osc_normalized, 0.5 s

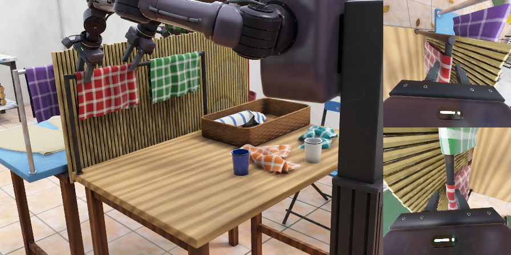R 751 2 353, 54 19 -82, -84 11 -53, 40. L 772 189 342, 53 -7 -84, 84 -12 54, 41. Camera -448 1068 583, 62 -72 -29, -77 -64 -5

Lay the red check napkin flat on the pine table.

[0.016, -0.001, 0.011, 0.000, 0.000, 0.000, 0.26, -0.004, -0.002, 0.002, 0.000, 0.000, 0.000, 0.26]
